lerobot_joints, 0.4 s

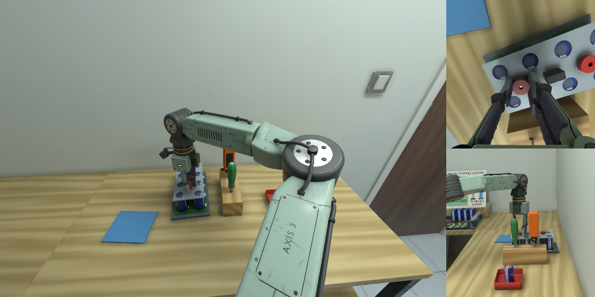R joints 53 112 -91 95 111 -87 159, 749 -35 98, 0 0 -100, 88 -47 0, 26. Torso joints 600. Base. Camera 243 -24 552, 82 -23 -52, -27 -96 0
{"j1.pos": 53.2, "j2.pos": 111.6, "j3.pos": -91.2, "j4.pos": 95.0, "j5.pos": 111.2, "j6.pos": -86.9, "j7.pos": 159.1, "grip.pos": 21, "t1.pos": 599.7, "forward.pos": 0.0, "left.pos": 0.0, "turn_left.pos": 0.0}

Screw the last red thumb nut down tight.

{"j1.pos": 53.2, "j2.pos": 111.6, "j3.pos": -91.3, "j4.pos": 95.0, "j5.pos": 111.3, "j6.pos": -86.9, "j7.pos": 159.6, "grip.pos": 33, "t1.pos": 599.7, "forward.pos": -0.1, "left.pos": 0.0, "turn_left.pos": 0.0}
